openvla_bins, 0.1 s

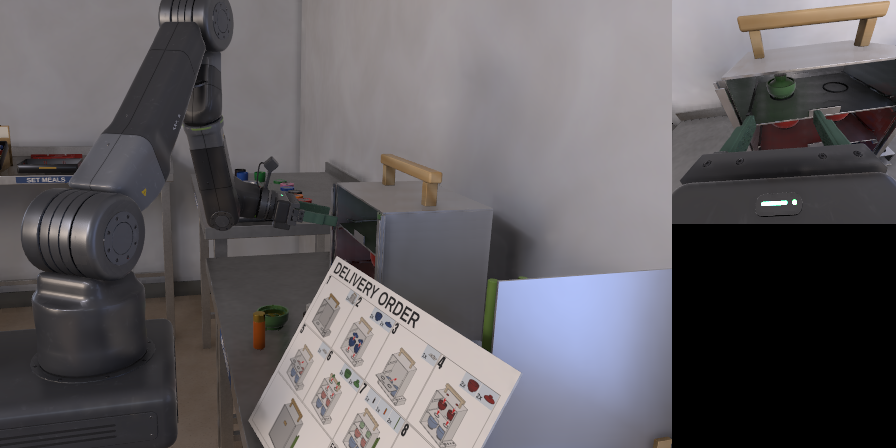R -18 -18 1291, 95 18 24, 19 24 -95, 83. Base. Camera 1306, 3 -97 -24

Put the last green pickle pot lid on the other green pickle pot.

124 133 133 128 128 131 117 128 128 128
